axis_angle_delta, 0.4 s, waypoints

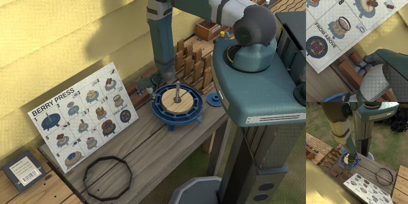R 342 -319 93, -7 -5 -100, 73 -68 -2, 55, tips 15 12 124, 21 82 125, 4 81 125. Base. Camera 401 710 1153, -6 -68 -73, -100 9 -1

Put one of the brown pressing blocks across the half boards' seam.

position: 5.2 -4.7 -3.8; rotation: 0.77 0.00 -0.64 7.2; gripper: 5.3; thumb: 0.0 0.1 0.0; index: 0.0 -0.1 0.0; middle: 0.0 0.0 0.0
base: 0.0 0.0 0.0
